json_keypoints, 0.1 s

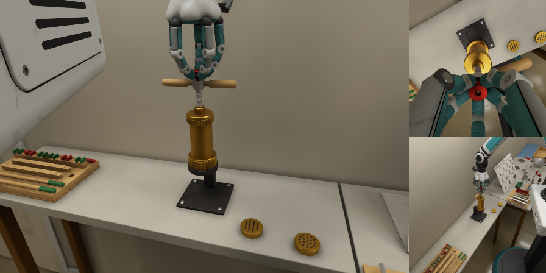R 478 -207 326, 0 0 -100, -97 23 0, 20, tips 0 -18 147, 17 -6 147, 11 15 147, -10 15 147, -17 -6 147. Base. Camera -67 -163 433, 90 -9 -42, -12 -99 -5
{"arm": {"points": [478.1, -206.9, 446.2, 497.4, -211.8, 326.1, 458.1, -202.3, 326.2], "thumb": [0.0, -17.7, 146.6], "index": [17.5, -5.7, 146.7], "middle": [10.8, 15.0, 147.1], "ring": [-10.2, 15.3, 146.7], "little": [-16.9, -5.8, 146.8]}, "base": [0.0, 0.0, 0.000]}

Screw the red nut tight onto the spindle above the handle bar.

{"arm": {"points": [478.2, -206.1, 444.4, 498.1, -208.1, 324.3, 457.4, -204.6, 324.5], "thumb": [0.0, -18.1, 146.3], "index": [17.9, -5.7, 146.5], "middle": [11.5, 14.3, 146.8], "ring": [-9.8, 15.6, 146.4], "little": [-17.1, -5.6, 146.6]}, "base": [0.1, 0.1, 0.000]}
